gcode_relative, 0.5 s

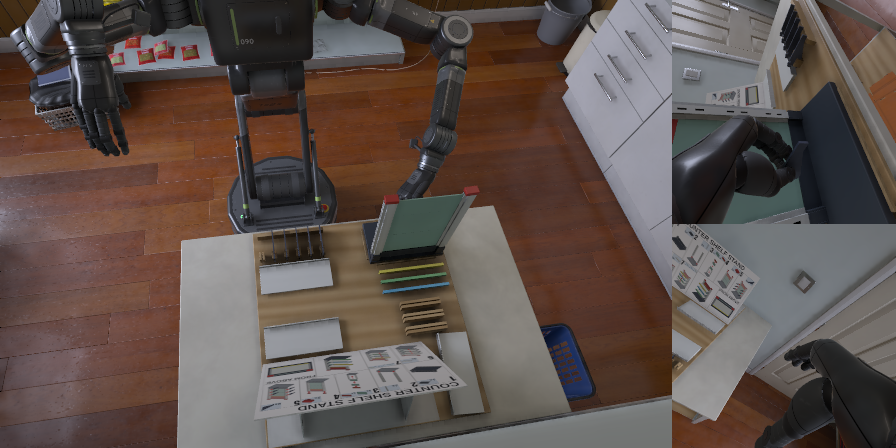R 472 -281 1317, 0 0 -100, 100 0 0, 96, tips 15 -12 123, 21 106 124, 4 106 125, -13 107 122, -28 104 102. L 537 371 936, 55 18 -82, -34 94 -2, 0, tips 15 -41 124, 24 -53 125, 6 -54 125, -10 -43 56, -22 -42 51. Base. Camera 1096 19 1981, -47 11 -88, 15 99 4

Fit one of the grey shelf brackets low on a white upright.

T1 G91 G1 X-0.1 Y0.4 Z0.1
T2 G91 G1 X13.4 Y50.7 Z-8.0 A-0.2 B-1.4 C3.2 S0.1
